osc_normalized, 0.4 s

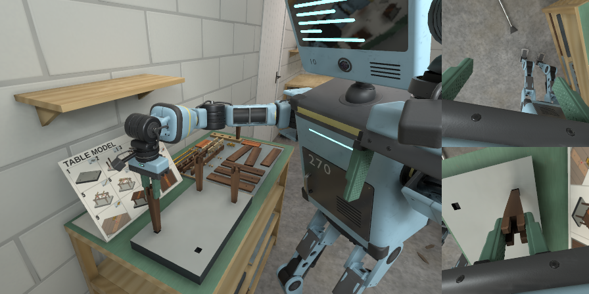R 619 -185 197, 0 0 -100, 63 -78 0, 26. L 400 318 440, 0 0 -100, 0 -100 0, 110. Base. Camera 662 416 621, -37 -83 -43, -92 40 1

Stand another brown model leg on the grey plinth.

[0.011, -0.006, -0.040, 0.000, 0.000, 0.000, 0.72, 0.000, 0.000, 0.000, 0.000, 0.000, 0.000, -1.00, 0.000, 0.000, 0.000]
